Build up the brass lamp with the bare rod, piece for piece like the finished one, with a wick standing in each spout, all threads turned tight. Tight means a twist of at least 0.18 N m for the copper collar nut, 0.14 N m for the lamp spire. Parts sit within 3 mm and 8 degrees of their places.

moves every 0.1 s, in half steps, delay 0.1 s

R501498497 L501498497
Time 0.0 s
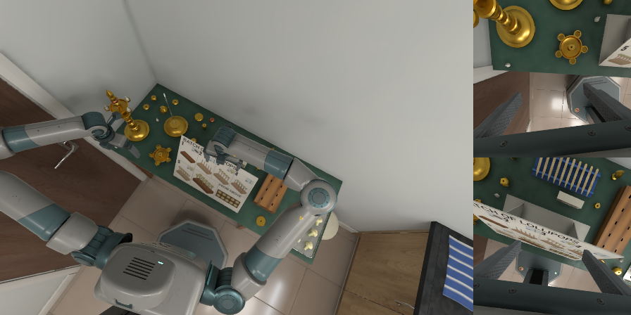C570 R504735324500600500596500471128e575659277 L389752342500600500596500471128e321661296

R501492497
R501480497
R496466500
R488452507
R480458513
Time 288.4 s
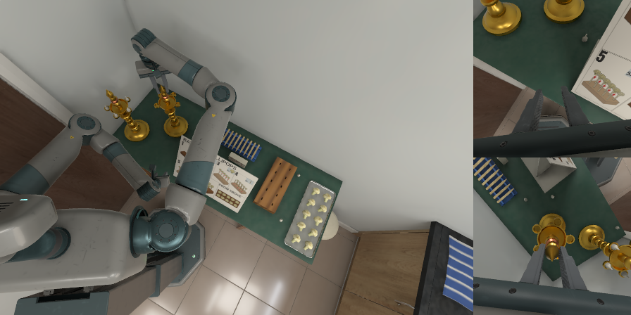C570 R433719406500600500402500481029e499657354 L425789326493587549599500514039e369702343

R498498497500648500500e496492500
R498498497500650500500
R498498497500650500500
R496498498500650500500
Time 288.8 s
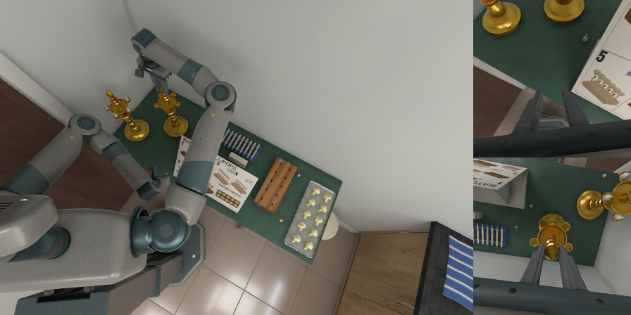C570 R433719406500600500418500557029e499656353 L424789326493587549599500514039e369702344

R496498498500650500500e496494500
R496496498500650500500
R496496498502652499500
R496496498502652499500
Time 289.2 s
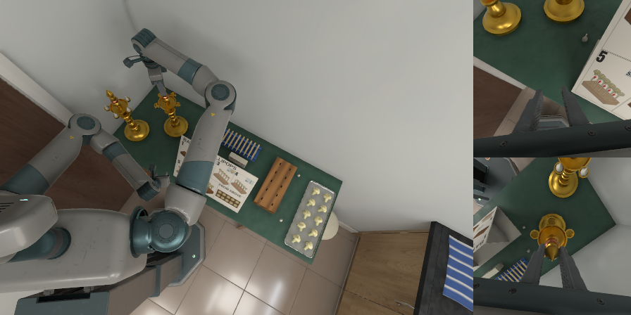C570 R433719406500600500484500599029e499655353 L424789326493587549599500514039e369702344

R496496498500650500500e496494500
R496496498500650500500
R496496498500650500500
R496496498500650500500e496494500
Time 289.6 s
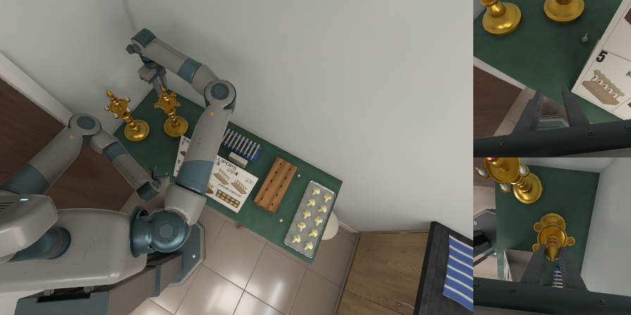C570 R433719406500600500560500580029e499654353 L424789326493587549599500514039e369702344

R496496498502650499500
R496496498502650499500e494486499
R496496498502650499500
R496496498500650500500
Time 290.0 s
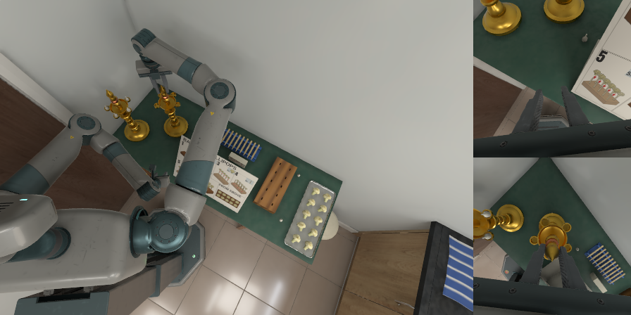C570 R433719406500600500599500512029e499653353 L425789326493587549599500514039e369702344

R498496497500650500500
R498496497500650500500e494490501
R498496497500652500500
R496496498500652500500
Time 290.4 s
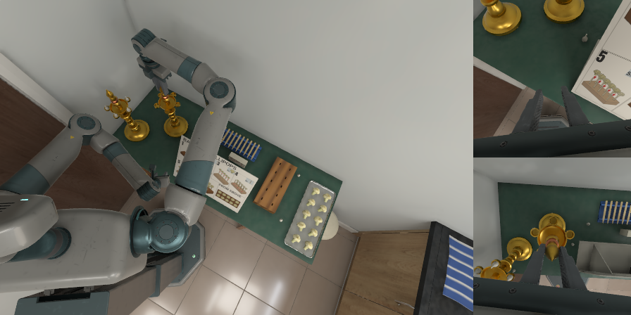C570 R433719406500600500577500437029e499651353 L424789326493587549599500514039e369702344

R496496498500650500500e491486501
R496496498500650500500
R496496498500642500500
R496496498500606500500
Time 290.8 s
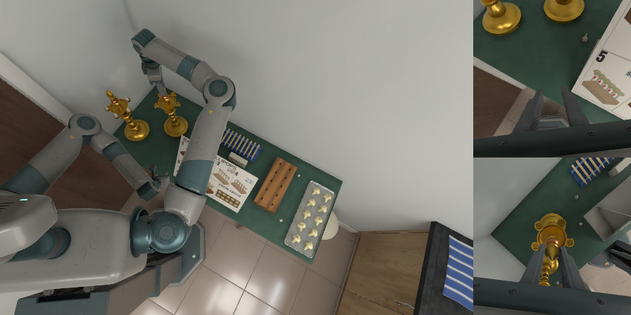C570 R433719406500600500507500400029e499649353 L425789326493587549599500514039e369702344

R498496497500562500500
hold
hold
hold
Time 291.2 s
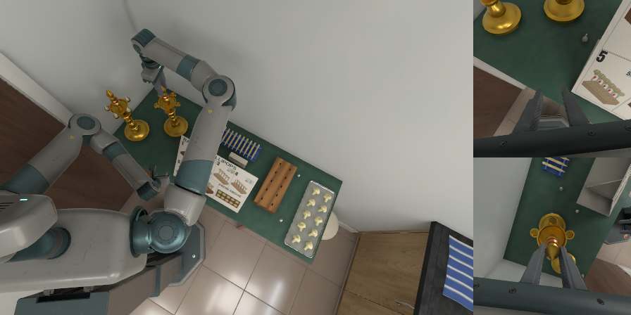C570 R433719406500600500472500404029e499648352 L424789326493587549599500514039e369702344

hold
R496496498500500500511
hold
hold
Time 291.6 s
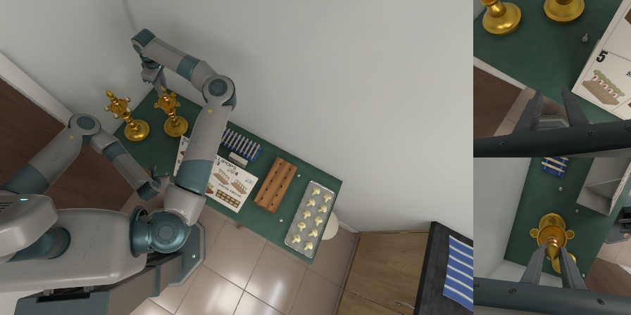C570 R433719406500600500471500404040e499648352 L424789326493587549599500514039e369702344

R498498497
R498498497500494500500
R498498497500456500500
R498498497500412500500e495508503
R498498497500376500500
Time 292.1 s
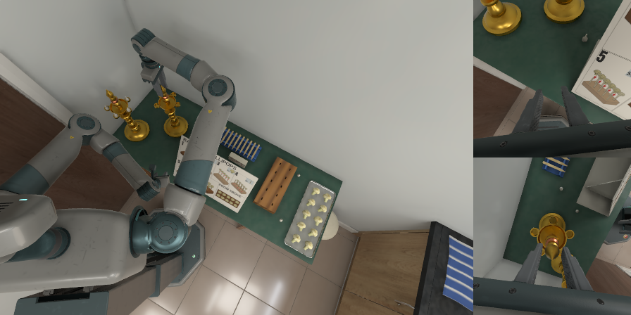C570 R433719406500600500476500403040e499648352 L424789326493587549599500514039e369702344

R500498496502358499500
R500498496502352499500e496514505
R498498497502350499500
R499498498499350498500
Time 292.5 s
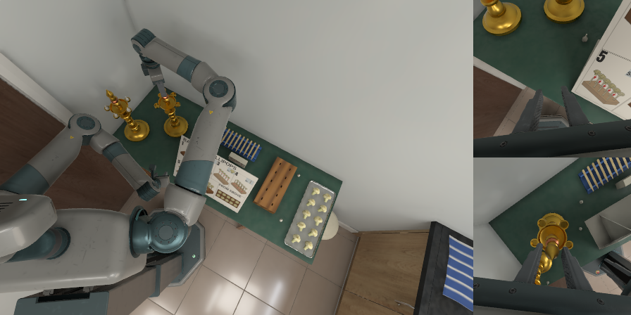C570 R433719406500600500544500410040e500650353 L424789326493587549599500514039e369702344

R498498497499350498500e493514504
R496498498499350498500
R498498497500350500500
R498498497500350500500e495512503
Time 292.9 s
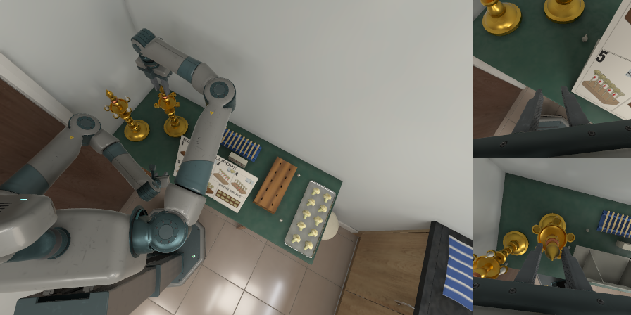C570 R433719406500600500595500469040e499652353 L424789326493587549599500514039e369702343

R499498498500350500500
R499496498500350500500
R498498497502350499500e495510503
R498498497502350499500
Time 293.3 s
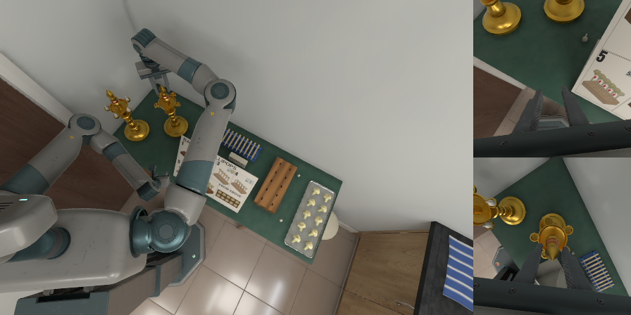C570 R433719406500600500588500548040e499653353 L424789326493587549599500514039e369702344

R498498497502350499500
R498498497500350500500e495510503
R498498497500350500500
R499498498500350500500
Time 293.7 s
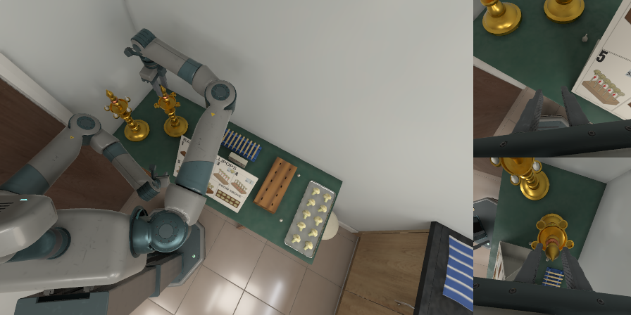C570 R433719406500600500526500596040e500655353 L424789326493587549599500514039e369702344

R496498498500350500500e492504502
R496498498502350499500
R496496498502350499500
R498496497502350499500
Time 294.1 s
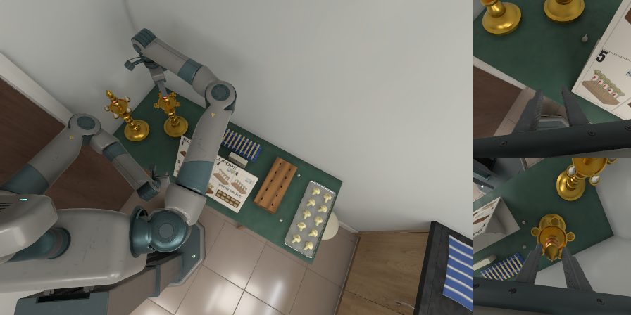C570 R433719406500600500449500586040e500656353 L424789326493587549599500514039e369702344

R498498497500350500500e495510503
R501498497500350500500
R499498498500350500500
R498498497500350500500e493508504
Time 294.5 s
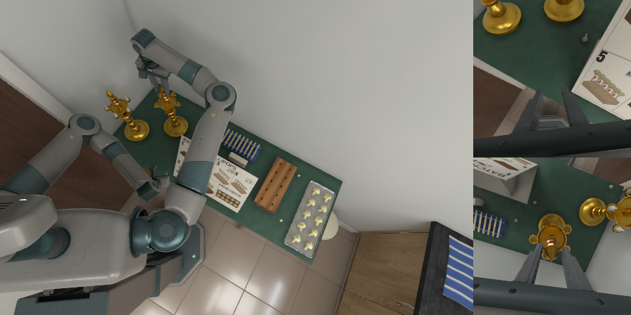C570 R433719406500600500403500522040e500657353 L424789326493587549599500514039e369702344

R498498497500356500500
R498498497500394500500
R498498497500438500500
hold
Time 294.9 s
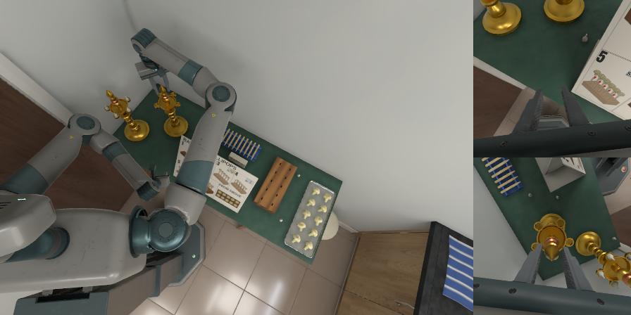C570 R433719406500600500414500449040e500658354 L424789326493587549599500514039e369701343

R498498497502492499460
hold
hold
R496498498500500500500
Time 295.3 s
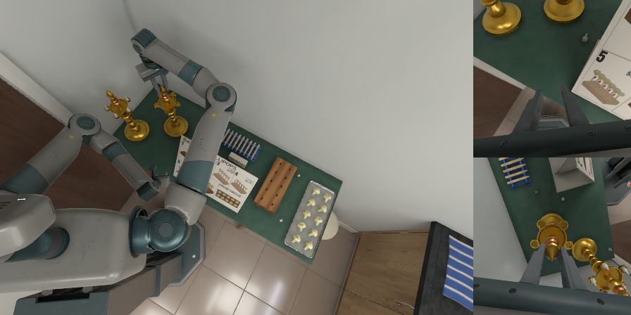C570 R433719406500600500420500440029e500658354 L424789326493587549599500514039e369701343

hold
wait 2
R496498498500544500500
R496498498500590500500e492496502
R496498498500630500500
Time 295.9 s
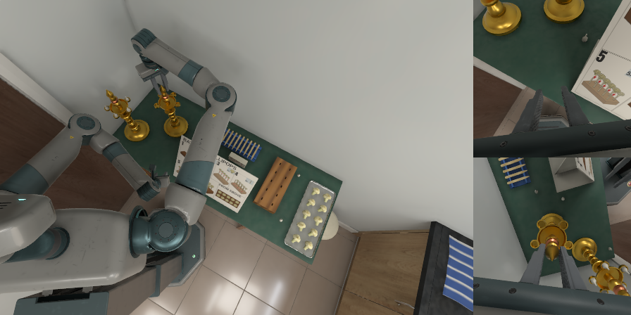C570 R433719406500600500418500443029e500658354 L425789326493587549599500514039e369701343

R496498498500644500500
R496498498500650500500e496496500
R496498498500652500500
R498498497500652500500e496490500
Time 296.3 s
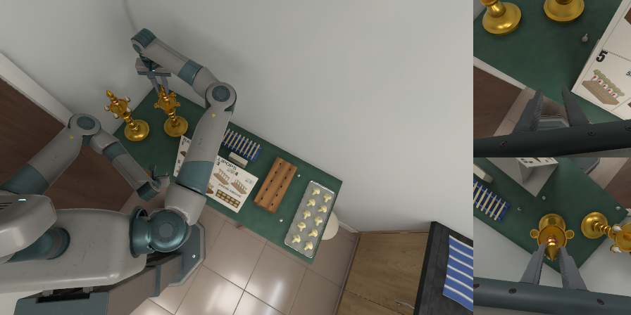C570 R433719406500600500401500511029e499657354 L425789326493587549599500514039e369701343

R496498498500652500500
R496498498500652500500
R496498498500652500500e496496500
R496498498500652500500
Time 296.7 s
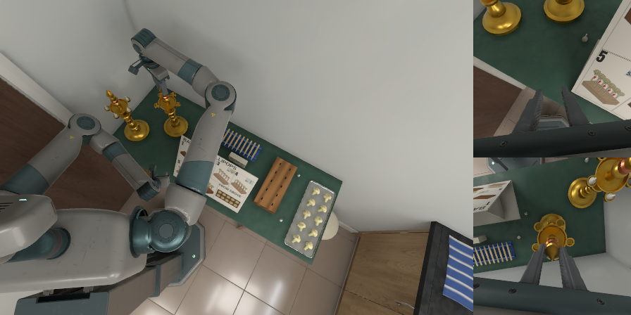C570 R433719406500600500440500580029e499656353 L424789326493587549599500514039e369702343

R496498498500652500500
R496498498500654500500e496494500
R498498497500654500500
R498498497500654500500
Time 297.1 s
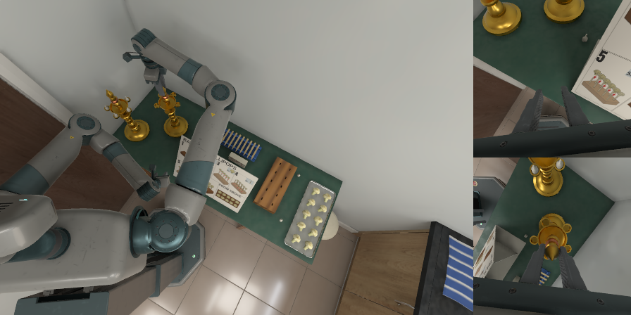C570 R433719406500600500517500599029e499655353 L424789326493587549599500514039e369702343

R498496497500652500500e496492500
R496496498500652500500
R496496498500652500500
R496496498500652500500e493488500
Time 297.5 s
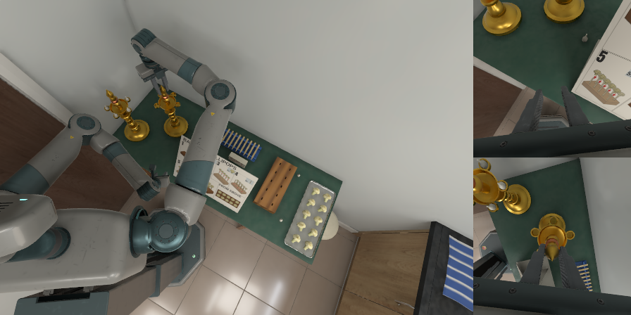C570 R433719406500600500584500555029e500654353 L424789326493587549599500514039e369702344

R496496498500652500500
R496496498500652500500
R496496498500652500500
R498496497500654500500e494490501
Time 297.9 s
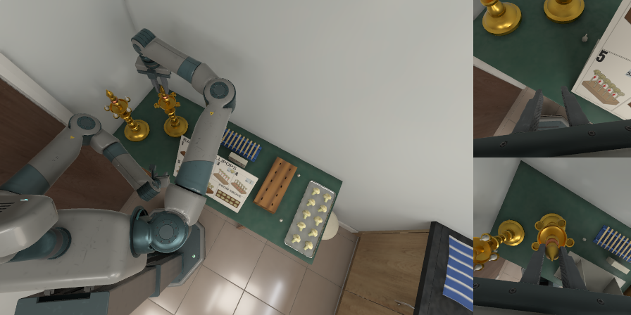C570 R433719406500600500597500476029e499652353 L425789326493587549599500514039e369702344

R498496497500654500500
R498496497500654500500
R496496498500644500500e493486500
R496496498500606500500
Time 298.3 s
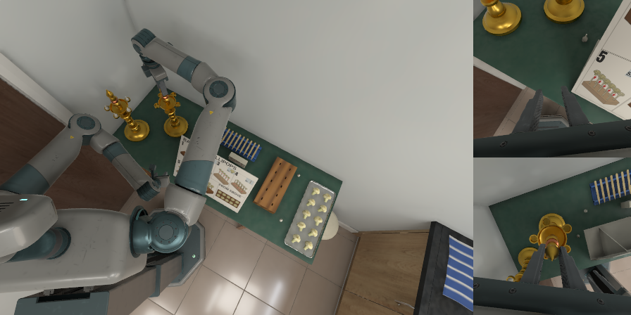C570 R433719406500600500549500413029e499650353 L424789326493587549599500514039e369702344

R496496498500564500500
hold
hold
hold
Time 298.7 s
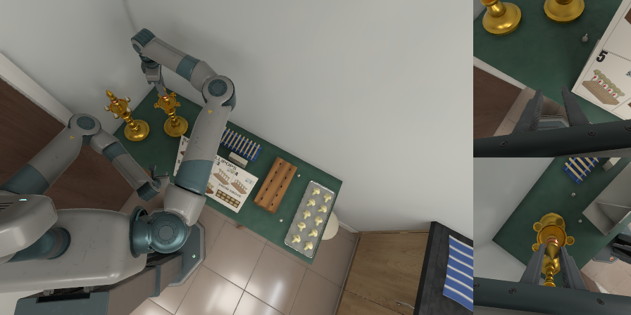C570 R433719406500600500506500400029e499648353 L424789326493587549599500514039e369702344

hold
R498496497502502499513
hold
hold
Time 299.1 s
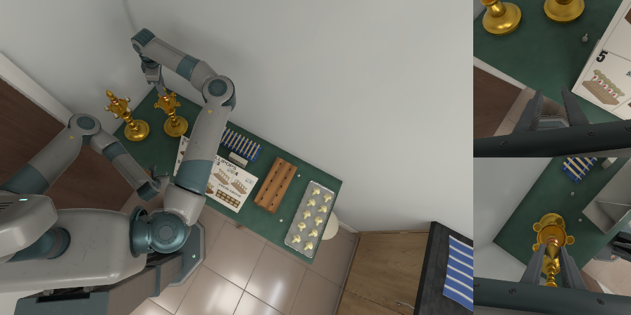C570 R433719406500600500505500400037e499648352 L424789326493587549599500514039e369702344

R498498497500502500500
hold
hold
hold
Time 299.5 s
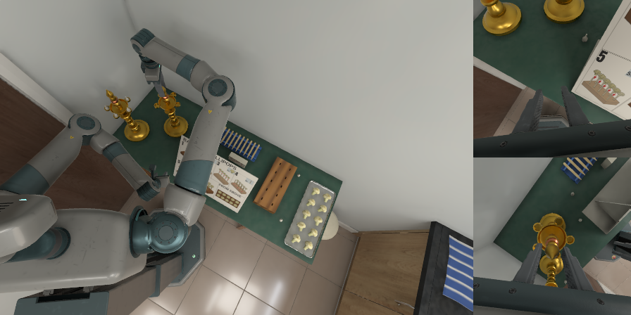C570 R433719406500600500504500400042e499648352 L424789326493587549599500514039e369702344

R498490497
R498482497
R498468497
R498458497
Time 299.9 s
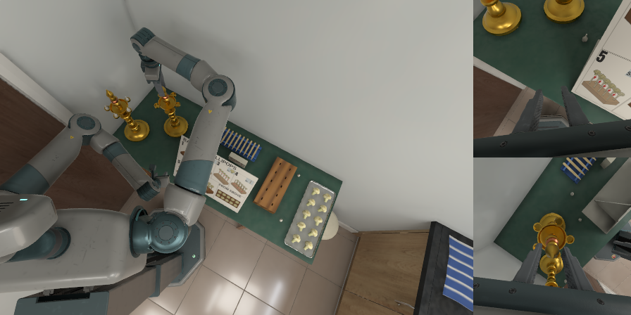C570 R433718406500600500504500400042e499648352 L424789326493587549599500514039e369702344

R498450497
R498446497
R500442496
R504438495499502498484
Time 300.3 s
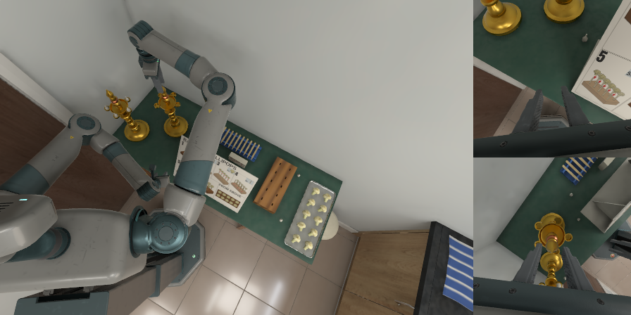C570 R433711406500600500504500400042e499645352 L424789326493587549599500514039e369702344

R518440491501504497500
R538450481500508496500
R568476470501510494500
R597504459500514493500e579496468
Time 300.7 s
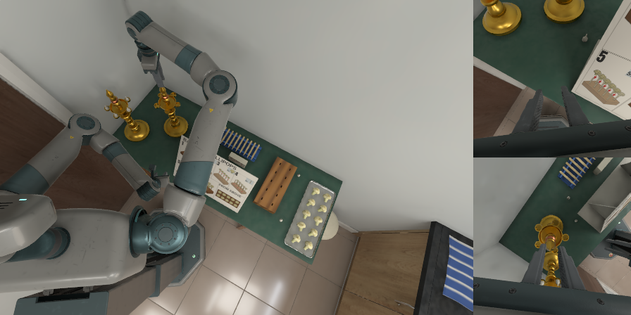C570 R436702405501600500501500400026e500640350 L424789326493587549599500514039e369702344

R618530451500516493500e598510461
R629546446498518492500e604518455
R632554444498520492500e605524449
R631560443498520492500
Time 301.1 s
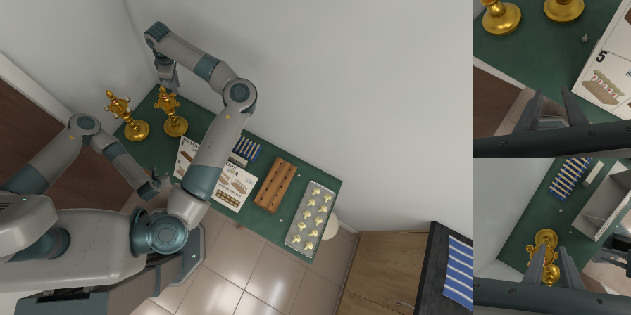C570 R455707398505600500493501400026e514641344 L425789326493587549599500514039e369702344

R631560443498522489500
R631560443498522489500
R631560443498522489500
R633560442496522490500
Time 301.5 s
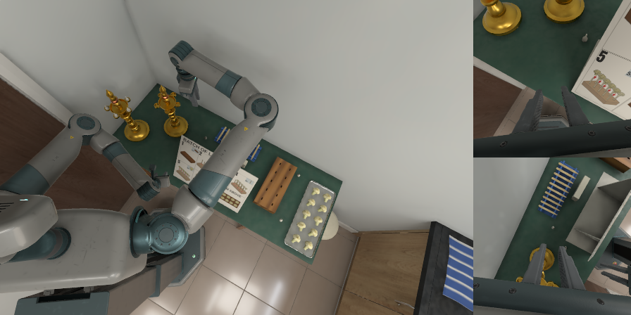C570 R475716390510600499481501402026e531645335 L424789326493587549599500514039e369702344

R633560442496522490500e578536436
R634558443496522490500e575530431
R631560443496522490500
R631560443496522490500
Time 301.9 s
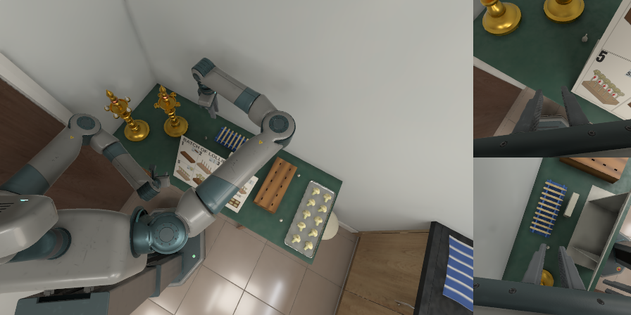C570 R497726382514599496470500405026e544651325 L425789326493587549599500514039e369702344

R631560443496522490500
R633560442496522490500
R633560442496520490500e552532428
R633558442496520490500e548530428
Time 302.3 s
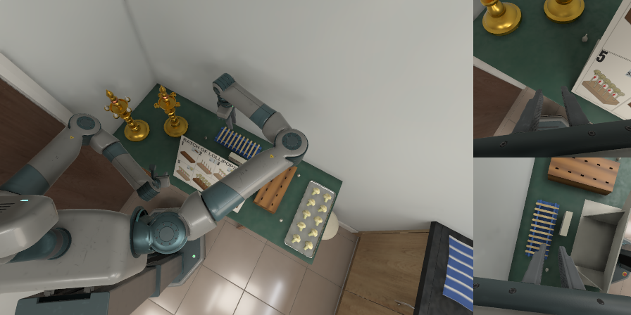C570 R518736373518598492459500409026e555656313 L424789326493587549599500514039e369702344

R631558443496518490500e543528429
R631560443495518491500e540530428
R631560443496514493500e535528431
R632558444
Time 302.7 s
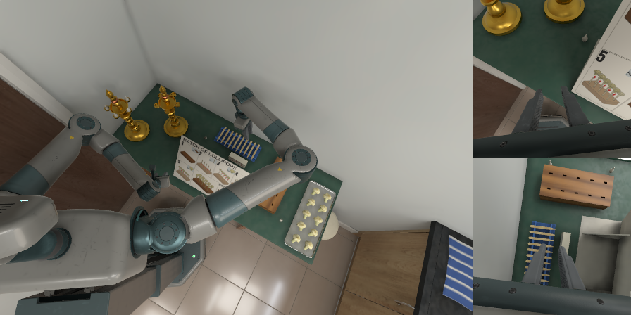C570 R538746365521597488450500414026e562661301 L424789326493587549599500514039e369702344

R632558444
R631560443501502497500
R630560444
R631560445
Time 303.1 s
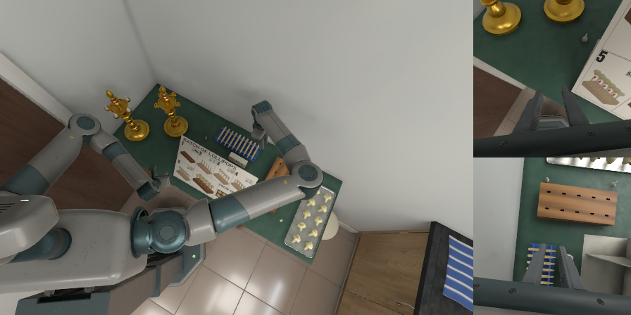C570 R559755357522597486447500415026e568665289 L424789326493587549599500514039e369702344

R631558445
R632558444
R631558445
R632558444
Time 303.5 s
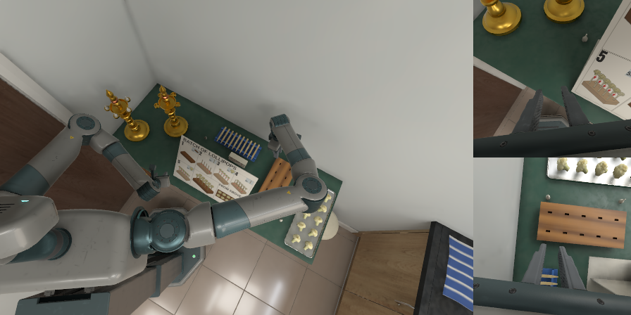C570 R580765349522597486447500415026e571669279 L424789326493587549599500514039e368702344

R631558445
R631558445
R627558447e501508509
R619558450
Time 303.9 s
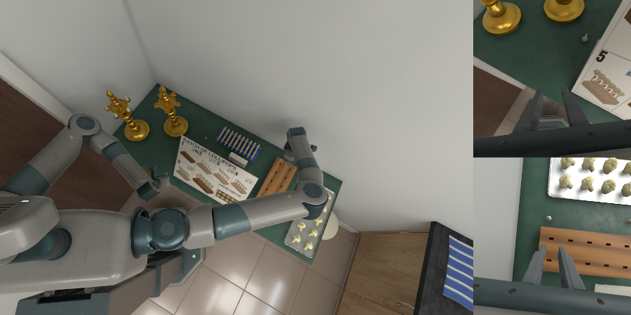C570 R600775341522597486447500415026e572671275 L424789326493587549599500514039e368702344

R605560457
R586562464
R557560474
R531552486
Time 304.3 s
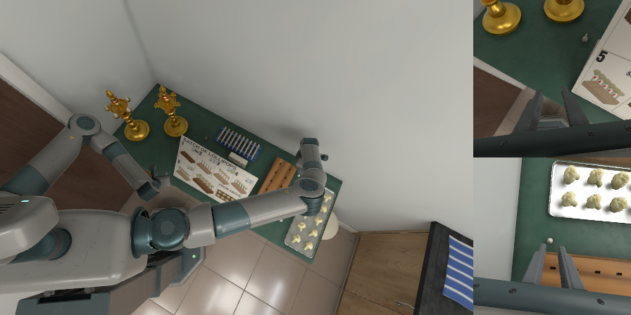C570 R617785334522597486447500415026e571673278 L424789326493587549599500514039e368702344

R512534493
hold
hold
hold
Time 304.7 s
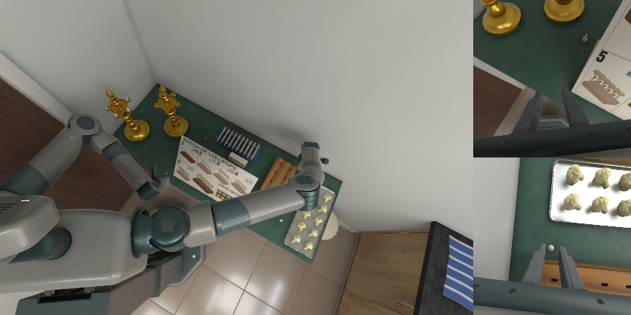C570 R620791333522597487447500415026e570675282 L424789326493587549599500514039e368702344

hold
R496508498
R497520499
R497536499
R499546498
